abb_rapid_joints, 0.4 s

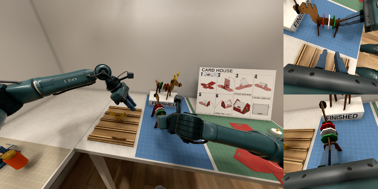R joints 69 32 -76 128 -151 88 72, 466 -37 91, 74 22 -64, 28 -96 -1, 3. L joints 96 50 -88 101 -66 66 -34, 478 116 135, 7 -56 -82, -99 -14 1, 23. Torso joints 279. Base. Camera 118 15 430, 84 14 -52, 16 -99 0
T_ROB_R: MoveAbsJ [69.2,31.9,-76.1,128.3,-151.1,87.9,72.0], vmax, fine, tool0;
T_ROB_R: g_MoveTo 3.3;
T_ROB_L: MoveAbsJ [96.0,50.1,-88.5,101.3,-65.9,66.2,-33.7], vmax, fine, tool0;
T_ROB_L: g_MoveTo 23.0;
Set_torso [279.4];
Set_base [0.0,0.0,0.0];

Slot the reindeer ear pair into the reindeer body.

T_ROB_R: MoveAbsJ [69.2,31.9,-76.1,128.3,-150.9,88.0,72.0], vmax, fine, tool0;
T_ROB_R: g_MoveTo 0.0;
T_ROB_L: MoveAbsJ [88.7,70.6,-86.6,116.8,-56.0,59.6,-49.5], vmax, fine, tool0;
T_ROB_L: g_MoveTo 28.0;
